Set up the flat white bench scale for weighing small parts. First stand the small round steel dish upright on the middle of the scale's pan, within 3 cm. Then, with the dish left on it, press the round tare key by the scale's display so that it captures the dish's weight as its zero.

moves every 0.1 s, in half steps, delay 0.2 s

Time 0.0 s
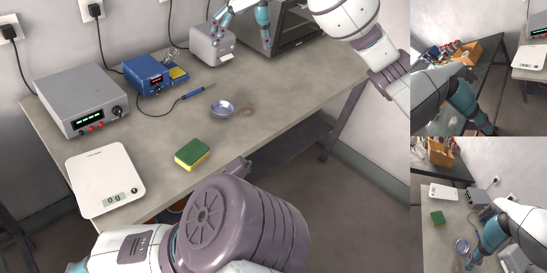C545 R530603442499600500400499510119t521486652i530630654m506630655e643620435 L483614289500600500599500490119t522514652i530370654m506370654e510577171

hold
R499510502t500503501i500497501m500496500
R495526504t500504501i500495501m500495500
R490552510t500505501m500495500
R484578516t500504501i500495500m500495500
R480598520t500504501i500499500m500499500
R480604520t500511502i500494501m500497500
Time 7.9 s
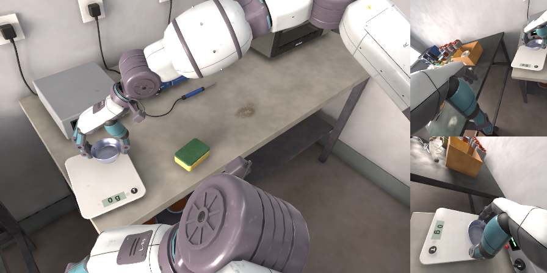C545 R438656382501600500401502488069t521512653i530601655m506600655e566558410 L483614288500600499599500490119t522514652i530370654m506370654e509577171

R493546495499494504500
R500534500499496502500
R500520500
R500510500500498500500
hold
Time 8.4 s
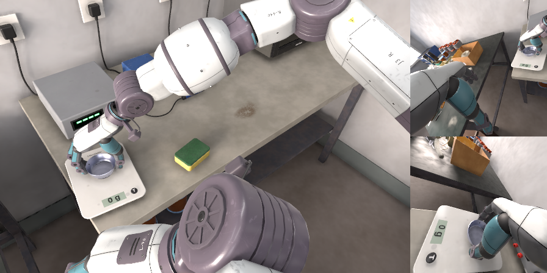C545 R436666380500600500401500484068t521512653i530601655m506600655e561563409 L483614288500600499599500490119t522514652i530370654m506370654e510577170

hold
Ri500499500m500499500
Rt500501500
Rt500500501i500501500m500501500
Rt500496500i500506500m500507500
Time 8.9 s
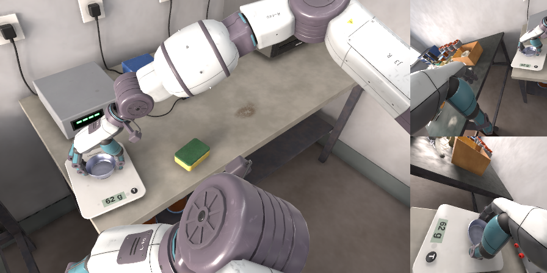C545 R436667380500600500401500484067t521512653i530600655m506599655e561564409 L483614288500600499599500490119t522514652i530370654m506370654e509577171

Rt500492500i500511500m500512500
R500500500t500492500i500511500m500511500
hold
Ri500502500
hold
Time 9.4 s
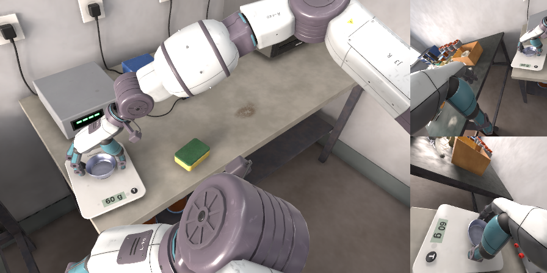C545 R436667380500600500401500484089t521503653i530613655m506612655e561564409 L483614288500600499599500490119t522514652i530370654m506370654e509577171

Rt500499500i500501500m500501500
R500488500500498500500t500496500i500504500m500505500
R501470498500492500500t500496500i500504500
R512444494500486500500i500503500
R528428485500484500500
R554438470500484500500
R580468454498482499500
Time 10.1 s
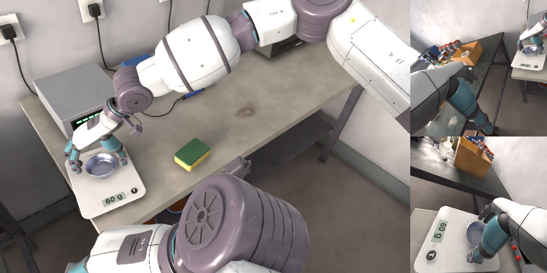C545 R437659379500600500403500477098t521499653i530617655m506617655e567563413 L483615288500600500599500490119t522514652i530370654m506370654e510577170

R594498447498482499500
R593510446498482499500e555492527
R569520458498484499500
R539528476500488497500
R515528493500494497500
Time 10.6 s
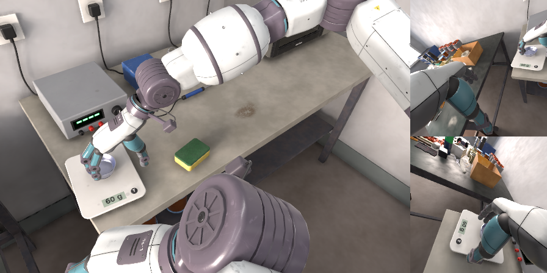C545 R457654368499600501407499463098t521499653i530617655m506617655e580560419 L483614289500600500599500490119t522514652i530370654m506370654e510577170

hold
R500504500
hold
hold
Rt502501500i500502500
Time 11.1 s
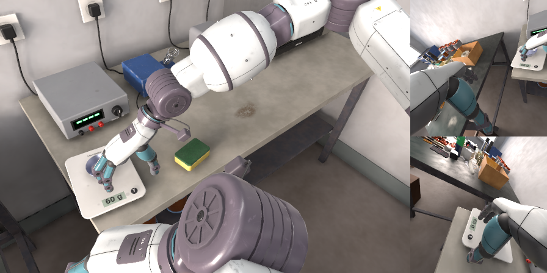C545 R460658366500600500409500459098t521499653i530617655m506617655e580561420 L483614289500600499599500490119t522514652i530370654m506370654e510577171

Rt528516502i501512497m500508500
Rt561548491i503531489m500525499
Rt568580468i506544478m500554485
Rt537596447i506540475m500559473
Rt494582448i504524481m501536479
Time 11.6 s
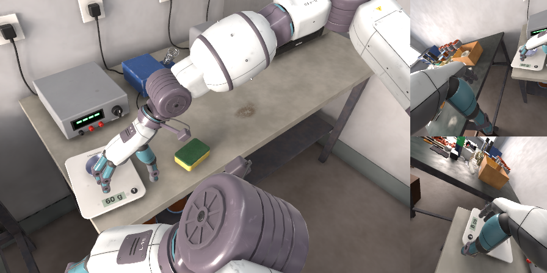C545 R460658366500600500409500459089t569528651i532640648m506636655e580561420 L483614288500600499599500490119t522514652i530370654m506370654e509577171

Rt478549468m501515488
Rt483520488i500504495m500506494
Rt494500502i495485513m499489509
Rt493481513i489446532m499438526
Rt482464516i491405530m500385501
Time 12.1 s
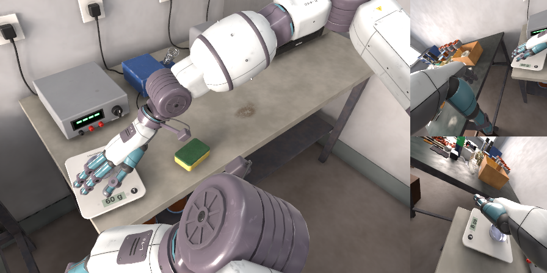C545 R460658366500600500409500459034t579625593i537672625m506686629e580561420 L483614288500600499599500490119t522514652i530370654m506370654e509577171

Rt465453507i495413514m502393458
Rt456454492i500441498m504438440
Rt455450491i500478496
Rt456452494i499491498
Rt461453489i498494498m500499496
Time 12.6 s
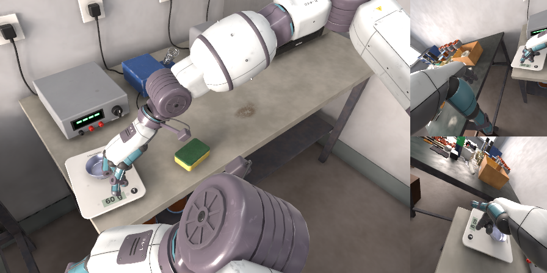C545 R460658366500600500409500459000t576605610i525572657m508556600e580561420 L483614288500600499599500490119t522514652i530370654m506370654e509577171

R498504499t463454489
R496516499t463453489i498493498
R494530501t462451487i498494498
R494540501t463451488i497494498
R496544499t465452489i496494498
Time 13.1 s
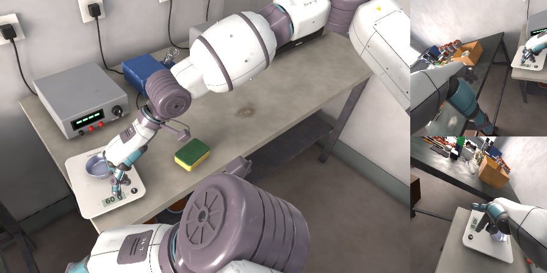C545 R460660366500600500409500459000t573604612i524572657m508554593e579562419 L483614288500600499599500490119t522514652i530370654m506370654e510577171

R498538499t464451491
R500530500t460449495
R502520501t457446494
R502522501t459447493i495496499
R502524501t462449492i496495498
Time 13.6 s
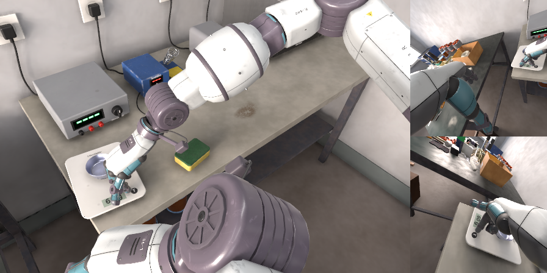C545 R458667366499600500409499459000t578606608i524570656m508554593e576564419 L483614288500600500599500490119t522514652i530370654m506370654e510577171

Rt460448494i496494498
Rt459447496i496495497
Rt457445494i496494497
Rt457445494i497493497
R506512502t458446494i498492497
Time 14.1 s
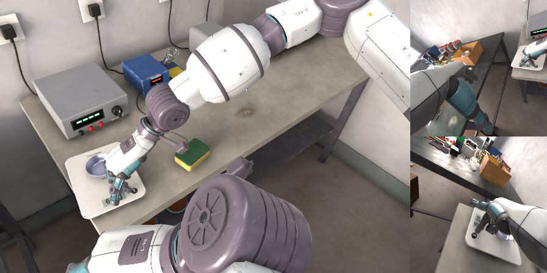C545 R458667366498600500409498459000t581608604i524568655m508554593e576565419 L483614288500600500599500490119t522514652i530370654m506370654e510577170

R506496502t458446494i498491497
R506466502t457446494
R503428500t457446494i498494498
R506400495t455444493i497500501
R513396492t455443492i497502501
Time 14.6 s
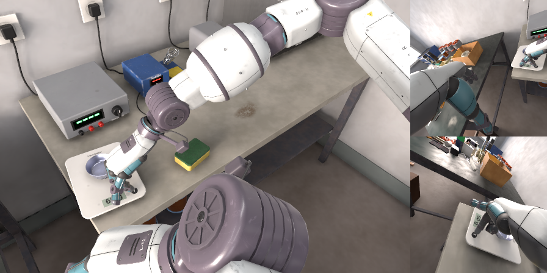C545 R459664366499600500409500459000t581608604i525564654m508554593e579563420 L483615289500600499599500490119t522514652i530370654m506370654e509577171

R516402492t456445494i498502501
R516414492t456445494i498501500
R512434494t456445493i499500500
R509456494t454443492i499499500
R504478498t453443492
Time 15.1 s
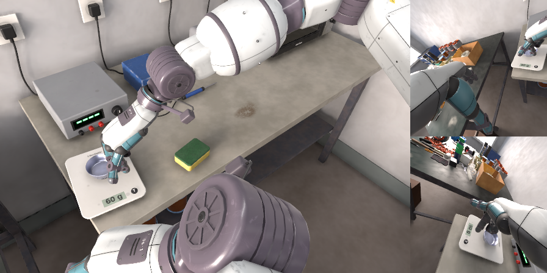C545 R462640364499600500409499459000t581608604i524573657m508554593e587556421 L483614288500600500599500490119t522514652i530370654m506370654e509577170

R501492498t455445493
Rt455445493
R500500500t454444492
Rt453443492
Rt457448496i500495499
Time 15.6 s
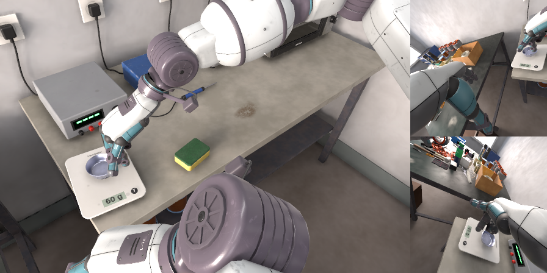C545 R463635364500600500409500459000t581607604i523574657m508554593e588555421 L483614288500600499599500490119t522514652i530370654m506370654e509577171

Rt456445509i499507501m500500508
Rt452431533i498529501m498510532
Rt451415541i501546498m497541554
Rt450389542i501541495m497570549
Rt448373543i502527495m499563526
Rt447374546i501517495m501535505
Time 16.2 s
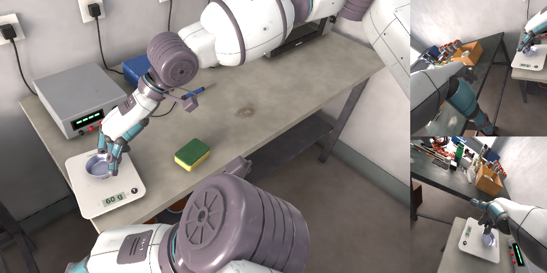C545 R463635364500600500409500459000t583609601i523615657m505593649e588555421 L483614288500600499599500490119t522514652i530370654m506370654e509577171

Rt444372544m501513500
Rt444373543i501509497
Rt449376544i501506498m500502500
Rt446378543i502505498
Rt450376543
Rt445377544i502504499
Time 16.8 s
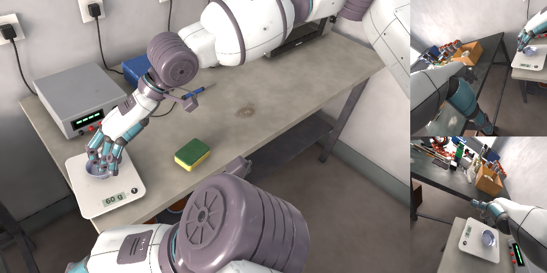C545 R463635364500600500409500459001t580607605i526628654m506630655e588555421 L483614288500600499599500490119t522514652i530370654m506370654e509577171

Rt449376544
Rt445377544i502505498
Rt449376543
Rt450375544
Rt448373542
Rt449376544
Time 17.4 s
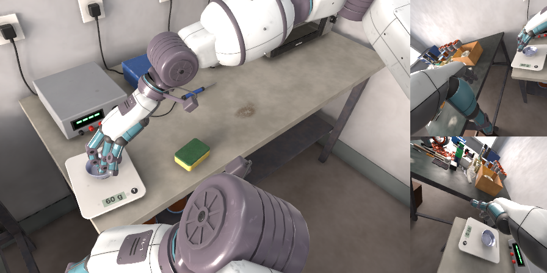C545 R463635364500600500409500459001t580607605i528627654m506630655e588555421 L483614288500600499599500490119t522514652i530370654m506370654e509577171

Rt445374544
Rt444372543
Rt445375544i501506498
Rt450375543
Rt444374542
Rt446374543
Rt448374542
Rt448375542
Rt448373542
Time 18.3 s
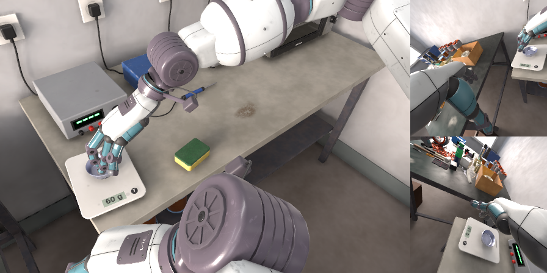C545 R463635364500600500409500459002t578607606i529630654m506630655e588555421 L483614288500600499599500490119t522514652i530370654m506370654e509577171

Rt444373543
Rt445373543
Rt445373543
Rt446373541
Rt450376543
Rt450376542
Rt448373542
Rt445370542
Rt444373543
Rt445370542
Rt445373542
Rt446375542
Rt445373541i501503499
Rt444374541
Rt449376542
Rt450374540i500502499
Rt448371540
Rt445372542
Rt445375543
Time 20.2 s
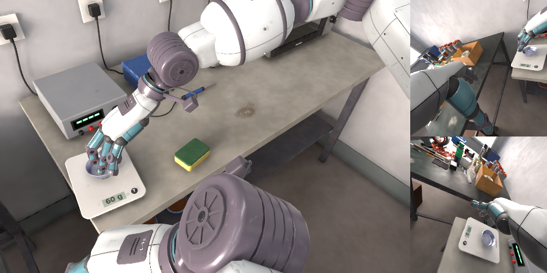C545 R463635364500600500409500459002t579607605i530631653m506630655e588555421 L483614288500600499599500490119t522514652i530370654m506370654e509577171

Rt445373542
Rt446375542
Rt451375542
Rt444374541
Rt447374542
Rt448374542
Rt447374540
Rt446373542
Rt449376543
Rt451376542
Rt448373542
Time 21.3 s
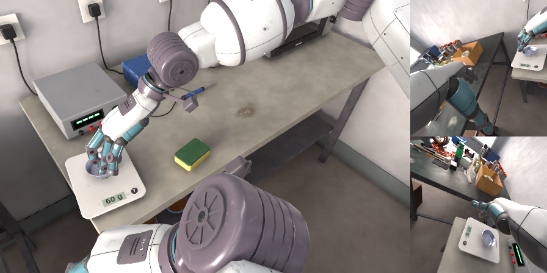C545 R463635364500600500409500459002t578607606i530629654m506630655e588555421 L483614288500600499599500490119t522514652i530370654m506370654e509577171

Rt446370542
Rt444372543
Rt445370542
Rt444370541
Rt450375542
Rt445370540
Rt454374541i501506497
Rt470386544i501507497m500504500
Rt492429540i503527486m500520496
Rt506459526i506541474m500538488
Rt513484505i506541470m501547477
Rt506510481i504523480m501532481
Rt494527470i502510490m501515488
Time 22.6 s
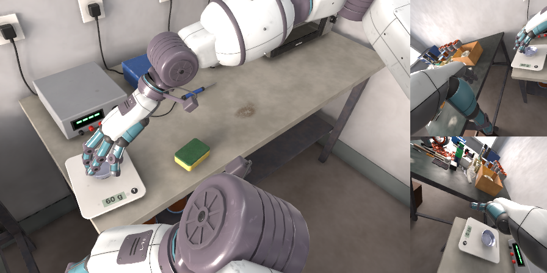C545 R463635364500600500409500459056t583591623i535665633m506669643e588555421 L483614288500600499599500490119t522514652i530370654m506370654e509577171

Rt492517483i501504495m500509491
Rt491505499i497494506m499497503
Rt494489510i489457529m499450525
Rt485471514i488417532m500390511
Rt471456509i494405518m502384463
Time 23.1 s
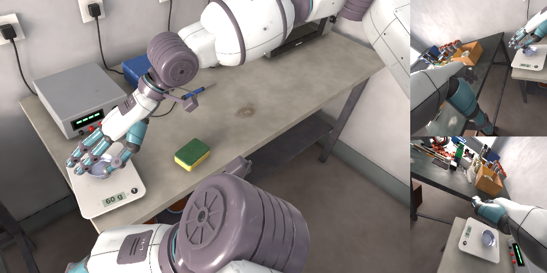C545 R463635364500600500409500459031t576614599i532660637m506671641e588555421 L483614288500600499599500490119t522514652i530370654m506370654e509577171

Rt461452495i500438502m503427439
Ri501476496
Rt483481496i500495499
Rt491496496i500496499m500499496
R498502499t497499497i500496499
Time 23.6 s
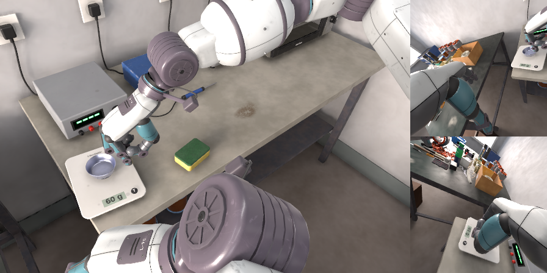C545 R463635364500600500409500459000t534555603i525566655m508554594e588555421 L483614288500600499599500490119t522514652i530370654m506370654e509577171

R496514502t498499497i501495499m500500499
R495530504i501497499
R490554507t499500499i500498499
R487574508t500501500i500499500
R489582509i500499500
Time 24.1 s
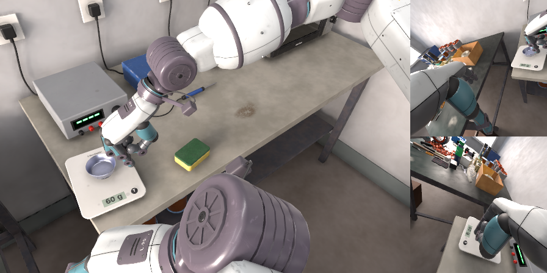C545 R462641364500600500409500459000t530554600i526560654m508554593e586556420 L483614288500600499599500490119t522514652i530370654m506370654e509577171

R490578507
R494566505
R496558502
R499546502
R500538500
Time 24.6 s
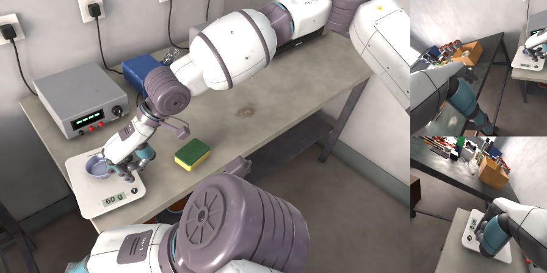C545 R460659366500600500409500459000t530555600i526560654m508554593e579562420 L483614288500600499599500490119t522514652i530370654m506370654e509577171

R500526500
R500516500
hold
R500502500
hold
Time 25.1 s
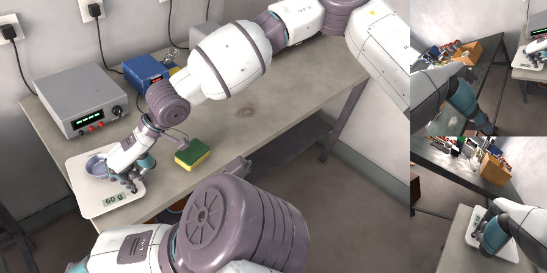C545 R459665366500600500409500459000t530555600i526560654m508554593e578564419 L483614288500600499599500490119t522514652i530370654m506370654e509577171

hold
R504502501
R507504500
R507508500
R503512500
R500514500
R500512500
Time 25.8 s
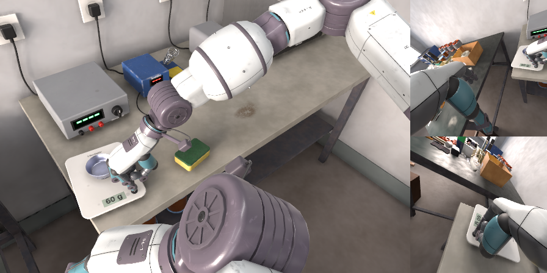C545 R461666366500600500409500459000t530555600i526560654m508554593e578564420 L483614288500600499599500490119t522514652i530370654m506370654e510577170

R500508500
R502506501
hold
hold
R500492500
R502474501
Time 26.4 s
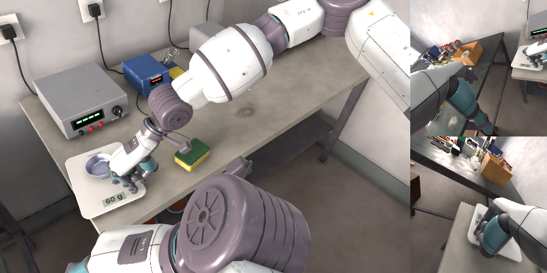C545 R460668366500600500409500459000t530555600i526560654m508554593e578564420 L483614288500600500599500490119t522514652i530370654m506370654e509577171

R503442500
R504416498
R507398493
R513398492
R514406490
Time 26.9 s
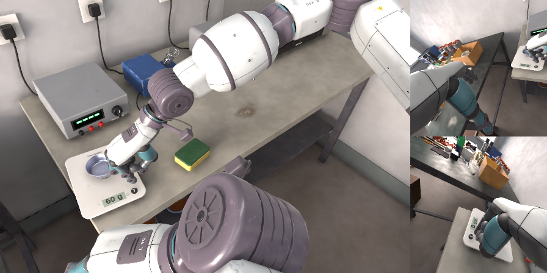C545 R461652365499600500409499459000t530555600i526560654m508554593e583560421 L483614288500600500599500490119t522514652i530370654m506370654e509577170

R513420492
R512442494
R508462496
R504482498
hold
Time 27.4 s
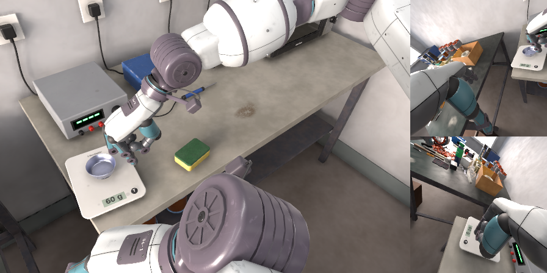C545 R465634364499600500409500459000t530555600i526560654m508554593e589555421 L483614288500600500599500490119t522514652i530370654m506370654e509577171

R500500500
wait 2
Rt500500503i500503501m500500501
Rt499499519i499519505m500501514
Rt495479545i499539505m498514539
Rt493445549i502553501m497549555
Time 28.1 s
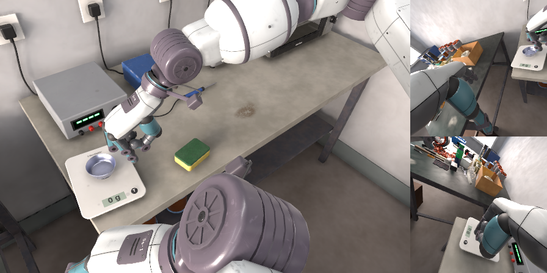C545 R465633364500600500409500459000t530555602i526563655m508554594e590555421 L483614288500600499599500490119t522514652i530370654m506370654e509577171

Rt494439530i505547496m498565544
Rt497456507i505530495m500552519
Rt498479498i503516496m501527502
Rt499491498m500515499
Rm500509500
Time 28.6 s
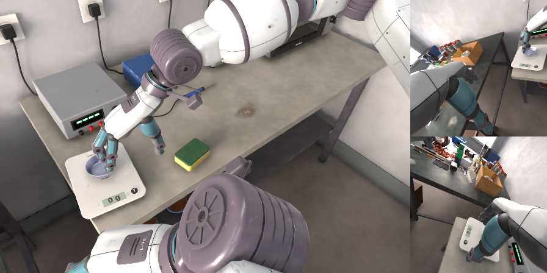C545 R465633364500600500409500459108t522493653i529624655m506619655e589555421 L483614288500600499599500490119t522514652i530370654m506370654e509577171

hold
hold
hold
hold
hold
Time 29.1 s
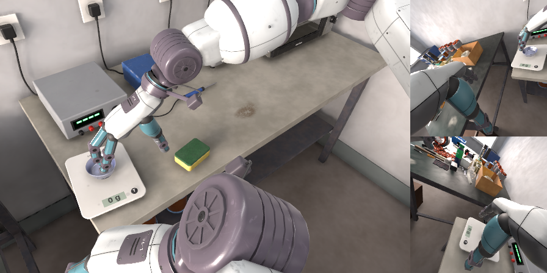C545 R465633364500600500409500459119t522487652i530630653m506630654e590555421 L483614288500600499599500490119t522514652i530370654m506370654e509577171

hold
hold
hold
hold
hold
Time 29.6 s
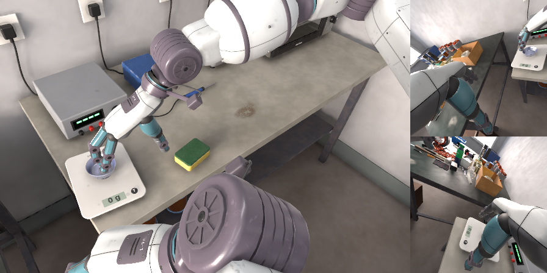C545 R465633364500600500409500459119t522486652i530630653m506630654e590555421 L483614288500600499599500490119t522514652i530370654m506370654e509577171

hold
hold
hold
hold
hold
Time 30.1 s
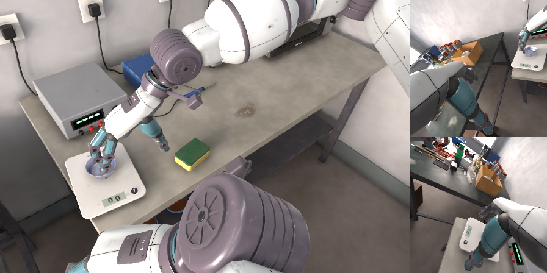C545 R465633364500600500409500459119t522486652i530630653m506630654e590555421 L483614288500600499599500490119t522514652i530370654m506370654e509577171

done
